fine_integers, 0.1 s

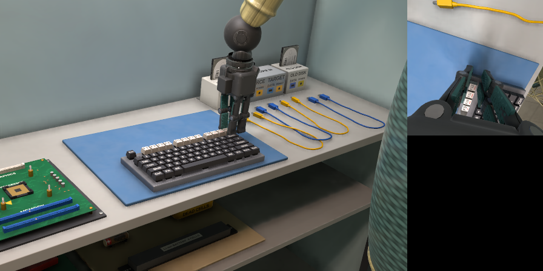R 640 -114 50, 0 0 -100, -98 19 0, 21. Base. Camera -138 889 616, 59 -68 -43, -73 -68 8
64017,-11361,5041,19950,-24242,2,2144,0,0,0

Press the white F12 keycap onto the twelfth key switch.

63996,-11291,5917,19923,-24259,0,2144,0,1,0
